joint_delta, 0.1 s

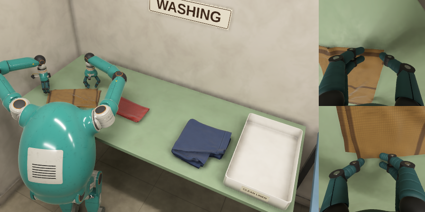R joints 123 38 -74 68 95 -92 -41, 602 -15 35, -1 5 -100, -15 99 5, 34, tips 0 -26 146, 12 25 147, -12 25 147. L joints 133 83 -100 102 -71 81 58, 517 283 35, -5 -2 -100, 97 24 -6, 34, tips 0 26 145, 12 -25 146, -12 -25 146. Torso joints 316. Base. Camera -1011 -591 1297, 75 4 -66, 8 -100 3

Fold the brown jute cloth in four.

R496504500508498503503501t500500500i500500501m500500501 L497499499502498496502501t500500500i500499500m500500500 B500500500
